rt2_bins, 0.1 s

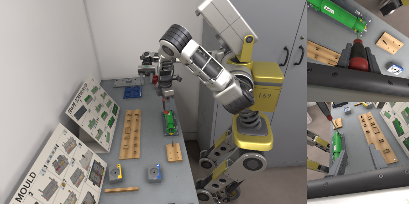R 544 -189 192, -21 86 -47, 97 24 0, 50. L 361 38 177, 0 0 -100, -57 82 0, 29. Base. Camera 128 903 758, 28 -81 -52, -96 -29 -7

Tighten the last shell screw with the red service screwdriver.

0 128 128 128 128 128 128 138 128 128 128 128 128 97 204 128 128 128
